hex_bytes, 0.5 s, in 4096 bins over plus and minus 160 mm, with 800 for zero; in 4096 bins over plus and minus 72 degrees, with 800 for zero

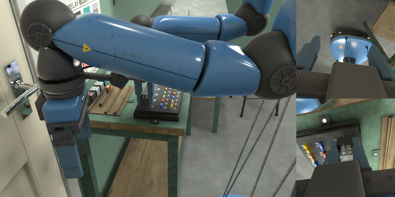R -27 420 716, 0 100 0, -98 0 21, 27. L -139 315 359, 0 100 0, -5 0 100, 94. Base. Camera 1303, -2 51 86, 100 4 0

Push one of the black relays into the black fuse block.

80980384D7FC7FA801FD7800800800800800800000800800800
